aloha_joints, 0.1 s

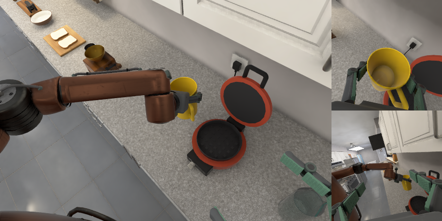R joints -16 28 76 138 -58 84 -24, 239 -361 529, 81 58 -7, 58 -81 -3, 138. L joints 90 6 -81 67 -137 64 80, 650 -242 241, 71 -20 -67, -24 -97 4, 100. Torso joints 611. Camera 135 -278 882, 56 13 -82, 5 -99 -12
[1.569, 0.104, -1.412, 1.171, -2.394, 1.116, 1.397, 0.72, -0.282, 0.487, 1.331, 2.410, -1.018, 1.459, -0.423, 1.00, 0.611]

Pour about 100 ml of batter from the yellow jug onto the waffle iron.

[1.588, 0.060, -1.378, 1.220, -2.367, 1.109, 1.384, 0.65, -0.283, 0.487, 1.332, 2.410, -1.017, 1.459, -0.423, 1.00, 0.611]
